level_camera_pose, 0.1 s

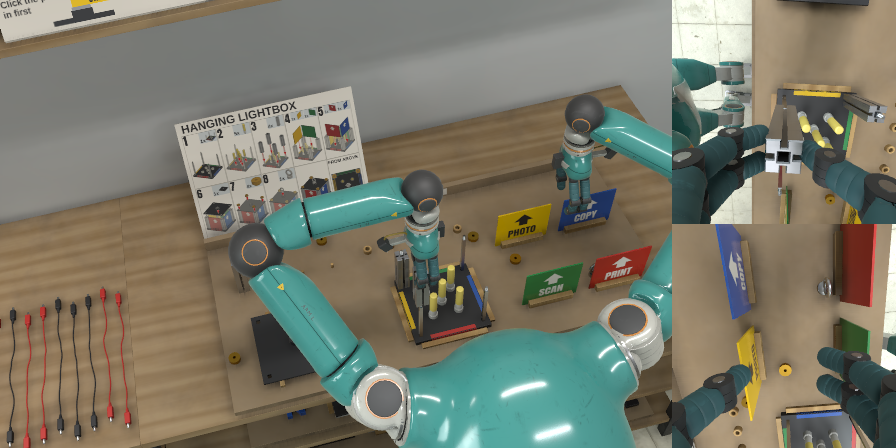R 385 1330 1131, 0 100 0, 19 0 -98, 50, tips 0 -34 146, 12 33 147, -12 33 147. L 64 1285 921, -1 100 0, -23 0 97, 21, tips 0 19 145, 12 -19 146, -12 -19 146. Base. Camera 1549, -6 77 63, 100 8 0
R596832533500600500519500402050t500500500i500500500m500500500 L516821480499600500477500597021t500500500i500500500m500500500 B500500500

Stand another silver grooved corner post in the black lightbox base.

R596832533500600500519500402051t500501500 L516823481499600499477501597006t500486494i500511496m500512496
